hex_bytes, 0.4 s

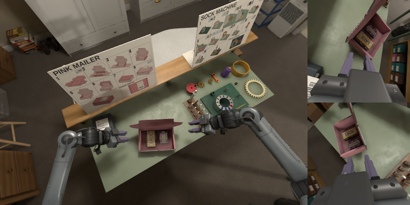R 207 768 162, -67 74 -1, 14 13 98, 33. L -155 794 117, 62 77 15, 52 -26 -81, 32. Base. Head 0 68. Camera 944, 0 93 37, 100 0 0

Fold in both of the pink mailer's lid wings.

94790A7F686A7E85D2A6A9F36856C56B5822D54A97800800800800800
